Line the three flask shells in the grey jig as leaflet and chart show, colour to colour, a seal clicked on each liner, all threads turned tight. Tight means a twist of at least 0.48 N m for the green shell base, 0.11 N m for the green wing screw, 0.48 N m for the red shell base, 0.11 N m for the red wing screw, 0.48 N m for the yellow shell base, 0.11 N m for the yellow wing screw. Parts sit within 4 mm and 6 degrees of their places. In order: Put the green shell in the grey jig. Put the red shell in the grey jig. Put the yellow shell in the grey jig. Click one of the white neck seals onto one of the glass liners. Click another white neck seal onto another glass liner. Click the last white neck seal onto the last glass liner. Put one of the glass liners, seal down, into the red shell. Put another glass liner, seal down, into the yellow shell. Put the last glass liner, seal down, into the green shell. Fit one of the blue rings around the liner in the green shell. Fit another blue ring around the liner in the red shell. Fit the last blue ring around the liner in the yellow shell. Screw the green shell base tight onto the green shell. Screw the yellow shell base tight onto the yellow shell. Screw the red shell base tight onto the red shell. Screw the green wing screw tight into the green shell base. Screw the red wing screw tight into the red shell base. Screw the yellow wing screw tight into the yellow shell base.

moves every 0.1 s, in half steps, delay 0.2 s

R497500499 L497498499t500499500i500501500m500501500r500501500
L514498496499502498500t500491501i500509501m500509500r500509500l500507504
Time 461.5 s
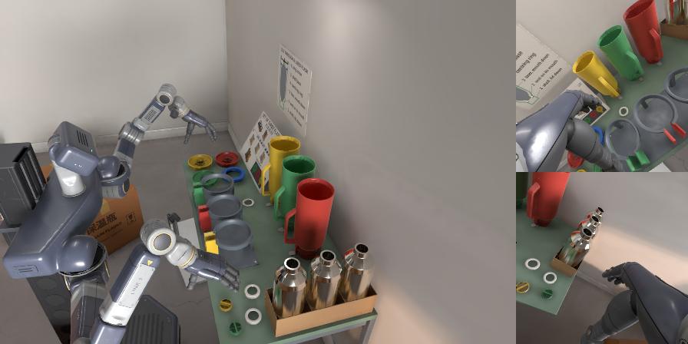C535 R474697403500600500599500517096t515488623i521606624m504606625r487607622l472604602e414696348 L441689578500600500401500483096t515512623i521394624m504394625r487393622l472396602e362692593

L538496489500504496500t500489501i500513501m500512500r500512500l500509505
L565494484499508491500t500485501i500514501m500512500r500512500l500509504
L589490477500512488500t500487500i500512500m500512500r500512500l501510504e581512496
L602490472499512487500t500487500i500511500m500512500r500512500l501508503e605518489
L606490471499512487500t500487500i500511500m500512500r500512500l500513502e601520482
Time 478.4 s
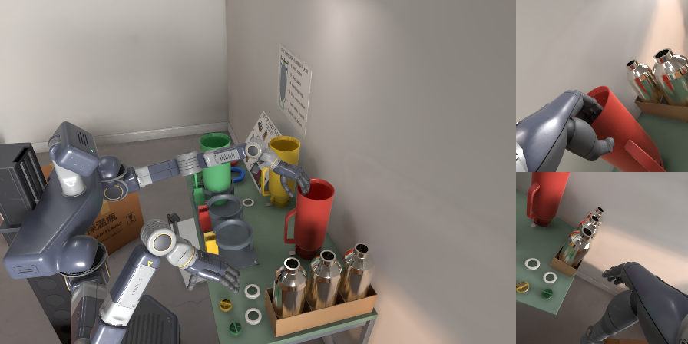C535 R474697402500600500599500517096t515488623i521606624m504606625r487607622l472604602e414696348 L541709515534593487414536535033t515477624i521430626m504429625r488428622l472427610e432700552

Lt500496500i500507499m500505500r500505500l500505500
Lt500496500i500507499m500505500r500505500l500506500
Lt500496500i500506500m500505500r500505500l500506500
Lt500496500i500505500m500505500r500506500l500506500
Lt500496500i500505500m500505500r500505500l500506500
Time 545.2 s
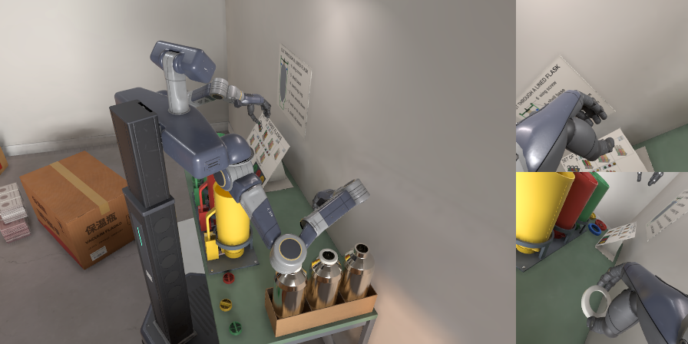C535 R564716494497600509463490592051t515512624i524577625m506578625r490543556l478541551e524684418 L506670596533593516415537463033t515477624i521429625m504429625r487428622l473427609e417667628

R566458407508516502500i499489498e504472491
R567458409511516503500e511470496
R569460412511518503500t502526496i499488498m500489497e523468503
R569464417511518503500t502528495i499486498m500488497e531466509
R558470433508516502500t502529495m500487497e529468510
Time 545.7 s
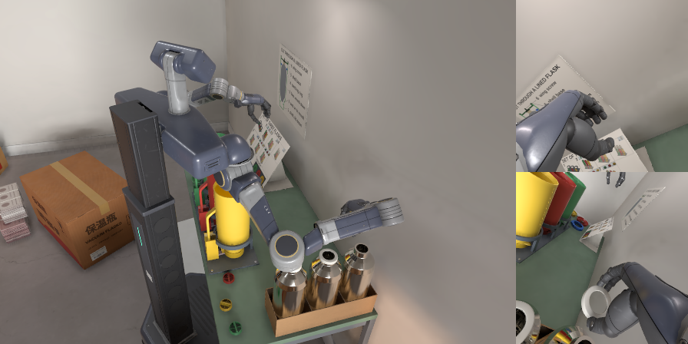C535 R583704468496598519478480596051t515512624i524577625m506578625r490543556l478541551e522677414 L507670596533593516415537463033t515477624i521429625m504429625r487428622l473427609e417668628

R541478452505512501500
R521488476503506501500t502528495
hold
Rt502526495m500488497
hold
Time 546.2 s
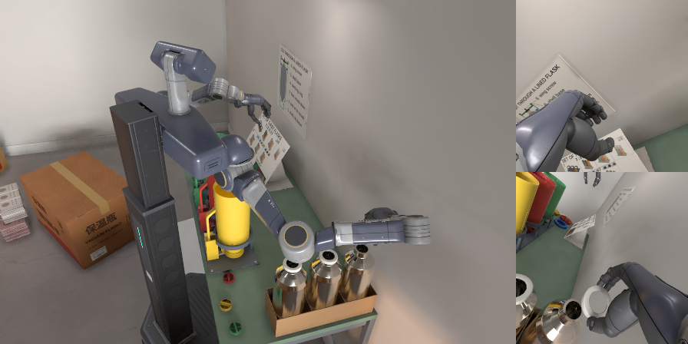C535 R595698455497596527489473596051t515512624i524577626m506578626r490543556l478541551e529670416 L507670596533593516415537464033t515477624i521429625m504429625r487428622l473427609e417668628

R497498499
hold
R495512499t501525496i499487498m499488497
R487540498
R482558497
R481558495499500498500t502525496e478530494
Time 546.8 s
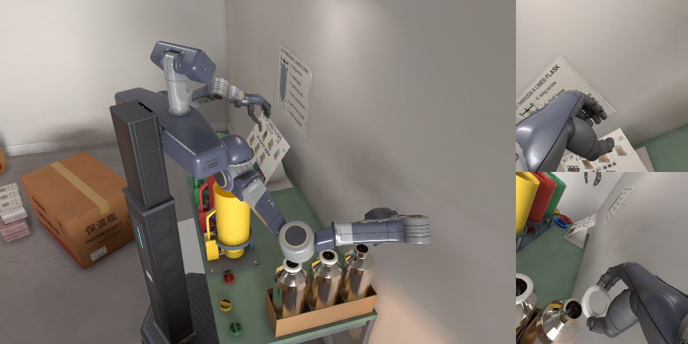C535 R594699455497596526489474596051t515512624i524577626m507578626r490543556l478541551e528671416 L507670596533593516415537463033t515477624i521429625m504429625r487428622l473427609e417668628

R485546498e484520496
R491530501
R496516505
R498506508
R496500512
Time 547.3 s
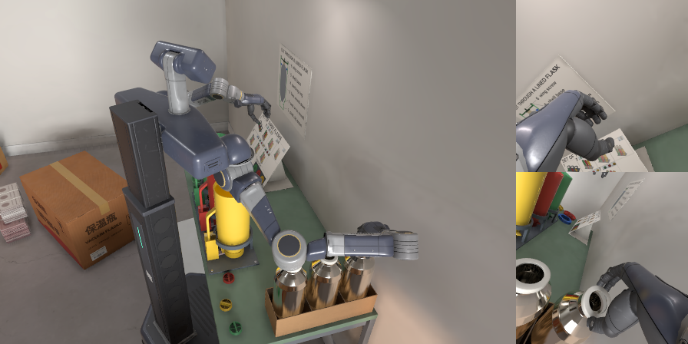C535 R591713454497597526488474596051t515512624i524577626m506578626r490543556l478541551e524678415 L507669596533593516415537463033t515477624i521429625m504429625r487428622l473427609e417668628

R496498512
R496500512495500499500
R496504509483500499500
R497504507475500496500
R497504507469500495500
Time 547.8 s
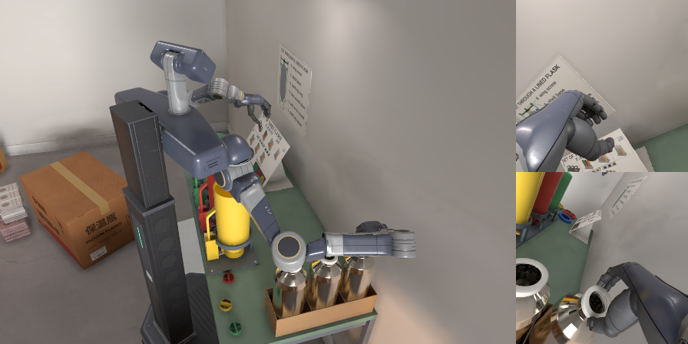C535 R591714457498597524488476596051t515512624i524577626m506578626r490543556l478541551e524679415 L507670596533593516415537463033t515477624i521429625m504429625r487428622l473427609e417668628

R498504504474500495500
R497504499483500499500
R498504497493500500500
R498504497497500499500e501492497
hold
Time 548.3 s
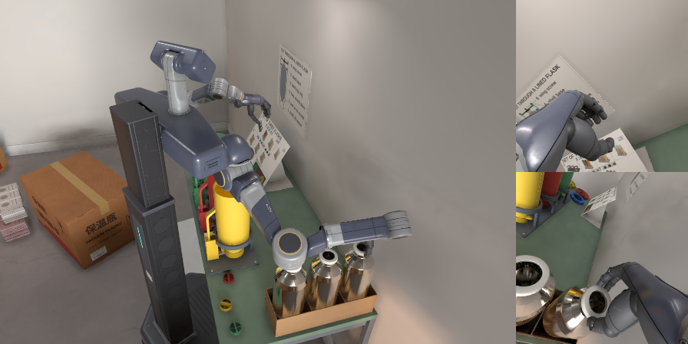C535 R591716457500600501488499599051t515512624i524577626m506578626r490543556l478541551e524676414 L507670596533593516415537463033t515477624i521429625m504429625r487428622l473427609e417668628

hold
hold
R497510499t502531493i498484497m500486496
R497520499t504545486i497477494m499479493
R497528499t504547485i497476494m499478493
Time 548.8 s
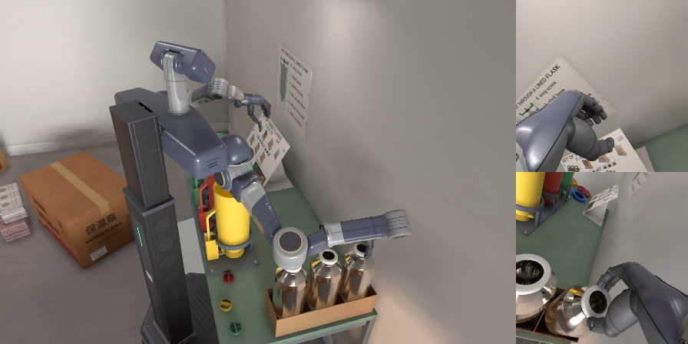C535 R591717457500600500488500599051t515512624i524577626m506578625r490543556l478541551e524675414 L506670596533593516415537463033t515477624i521429625m504429625r487428622l473427609e417668628

R499534498t505547484i498476494
R501534497t504547484m500477493
hold
hold
Rt504546485m499478493
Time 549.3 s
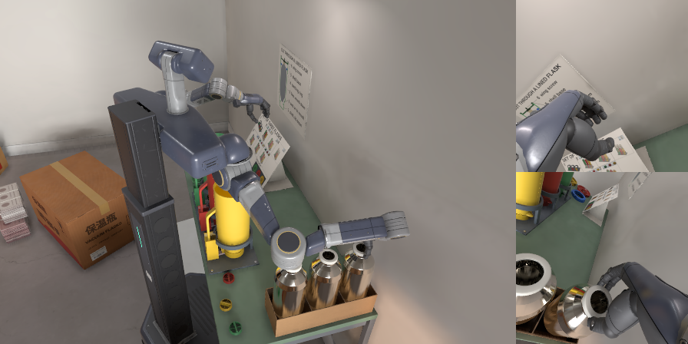C535 R590718457502600501488499599050t515512624i524576625m506577624r490543556l478541551e524676414 L506670596534593516415537463033t515477624i521429625m504429625r487428622l473427609e417668628

R500528493t503535492i498483497m499484496
R499516494t501513499i499494499m500494499
R499502494t500501500i500501500m500500501
R500494496t500501500i501500500
R501490497t500508500m500500501r500497510l501498508
R497484499t501511500i500499500m500499500r500497509l501498507
R496482500i499498500r500499506l500499505
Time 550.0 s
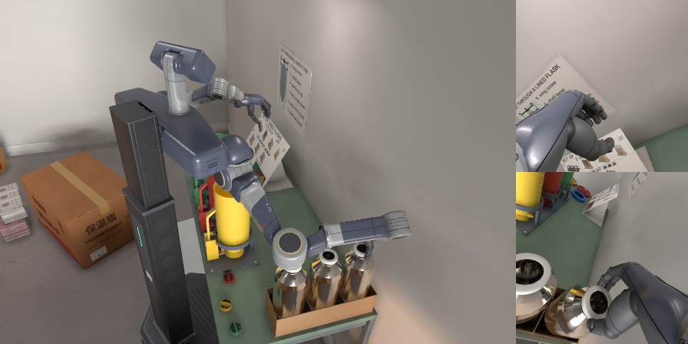C535 R591718457500600500488500599054t515509624i524578625m506578625r490543556l478541551e524676414 L507670596533593516414537463033t515477624i521429625m504429625r487428622l473427609e417668628

R496486500t501508500m500497499
Rr500501498l500500499
R497492499
hold
hold
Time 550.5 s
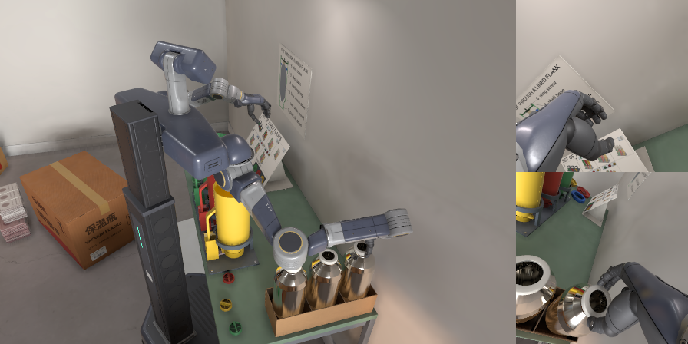C535 R591716457500600500488500599053t515512625i524580625m507580626r490541564l478540558e524675414 L507669596533593516415537463033t515477624i521429625m504429625r487428622l473427609e417667628

hold
R497502502
R497506502
R496508500e500498500
R497504499
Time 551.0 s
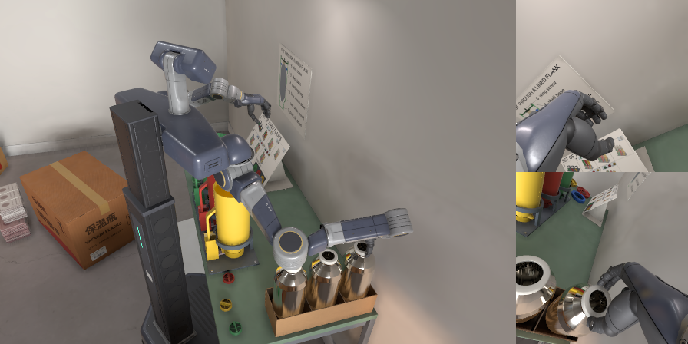C535 R591716457500600500488500599053t515512625i524580625m507580626r490541562l479539557e524675414 L507669596533593516415537463033t515477624i521429625m504429625r487428622l473427609e417668628

R497500499
Rt499507499
hold
hold
R498478501t500504500i500498500m500498500
